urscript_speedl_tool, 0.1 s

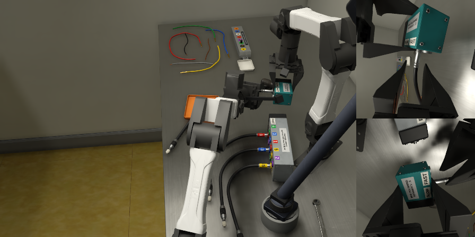R 309 841 1182, -6 100 -1, -99 -5 14, 60. L 244 853 1185, 47 34 81, -10 94 -34, 36. Camera 969, -4 63 78, 100 6 0

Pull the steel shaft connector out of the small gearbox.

speedl(in_tool([0.000, 0.000, 0.000, 0.00, 0.00, 0.00]), a=5) # right
rq_move(87) # right
speedl(in_tool([-0.013, 0.008, 0.066, 0.00, 0.00, 0.00]), a=5) # left
rq_move(132) # left
